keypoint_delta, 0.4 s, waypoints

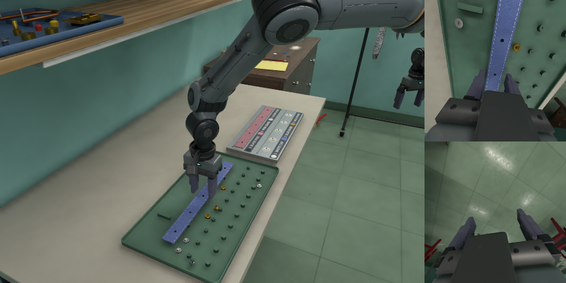R 840 581 1253, 0 100 0, 97 0 23, 94. L -29 588 698, -1 100 1, 89 1 -45, 45. Base. Camera 627, 0 52 85, 100 1 0

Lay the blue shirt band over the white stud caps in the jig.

R500500500 L498512501503500498503502498 B500500500
